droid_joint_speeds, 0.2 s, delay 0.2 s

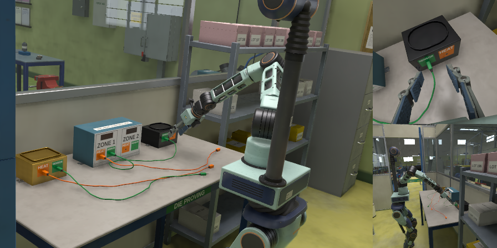R joints 68 57 52 105 63 -19 74, 636 -271 917, 66 -11 -74, -17 -99 0, 60. Torso joints 383. Base. Camera -567 1318 1515, 56 -78 -27, -79 -61 11

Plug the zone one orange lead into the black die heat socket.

[0.06, 0.02, 0.09, 0.17, -0.13, -0.62, 0.65, 0.57, 0.000, 0.000, 0.000, 0.00]
